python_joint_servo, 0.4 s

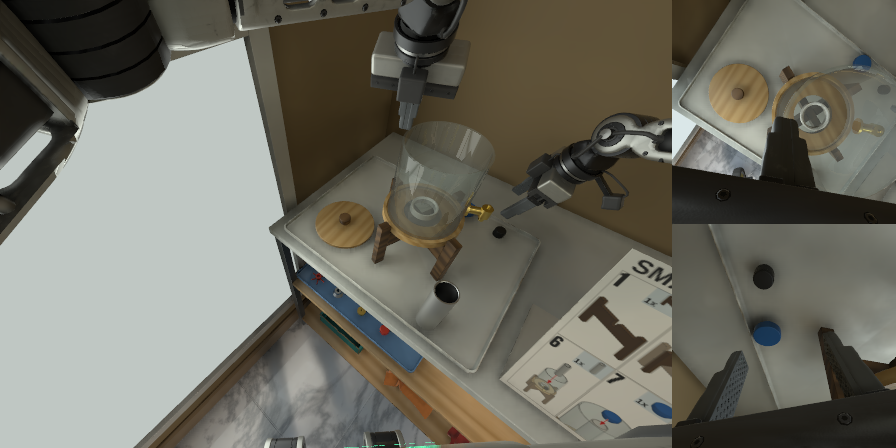R joints 95 65 -123 78 -69 46 132, 505 -412 898, 26 21 -94, -77 64 -8, 70. L joints 104 -11 -96 58 -87 78 48, 515 -138 1092, 29 -11 -95, -36 -93 0, 0. Torso joints 466. Base. Head -3 51. Camera 116 -4 1332, 62 -3 -78, -5 -100 0
right.servo_j([1.665, 1.128, -2.147, 1.365, -1.202, 0.805, 2.310])
right.gripper.move(0.070)
left.servo_j([1.809, -0.194, -1.675, 1.009, -1.526, 1.358, 0.844])
left.gripper.move(0.000)
torso.move(0.466)
base.move(0.000, 0.000, 0.000)
head.move(-0.051, 0.899)

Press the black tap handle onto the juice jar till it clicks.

right.servo_j([1.508, 1.088, -2.172, 1.261, -1.180, 0.612, 2.648])
left.servo_j([1.811, -0.194, -1.673, 1.007, -1.525, 1.361, 0.842])
torso.move(0.464)
head.move(-0.050, 0.896)
